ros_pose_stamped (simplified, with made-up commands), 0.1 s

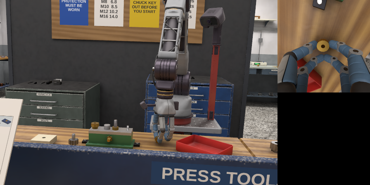R 735 -68 26, 1 0 -100, -95 -31 -1, 22, tips 18 -20 147, 18 18 146, -18 6 146, -18 -5 146. Camera 1750 -81 363, -98 -8 -17, -9 100 3
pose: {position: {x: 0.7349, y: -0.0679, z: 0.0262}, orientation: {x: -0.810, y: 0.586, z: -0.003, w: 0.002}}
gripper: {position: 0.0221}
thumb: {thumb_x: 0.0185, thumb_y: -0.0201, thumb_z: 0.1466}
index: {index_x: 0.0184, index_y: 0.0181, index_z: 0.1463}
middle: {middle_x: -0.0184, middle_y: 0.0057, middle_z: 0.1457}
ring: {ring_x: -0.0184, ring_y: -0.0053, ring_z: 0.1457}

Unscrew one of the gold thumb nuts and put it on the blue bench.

pose: {position: {x: 0.7349, y: -0.0679, z: 0.0232}, orientation: {x: -0.810, y: 0.586, z: -0.003, w: 0.002}}
gripper: {position: 0.0072}
thumb: {thumb_x: 0.0186, thumb_y: -0.0098, thumb_z: 0.1432}
index: {index_x: 0.0194, index_y: 0.0031, index_z: 0.1407}
middle: {middle_x: -0.0184, middle_y: -0.0070, middle_z: 0.1400}
ring: {ring_x: -0.0184, ring_y: 0.0070, ring_z: 0.1397}
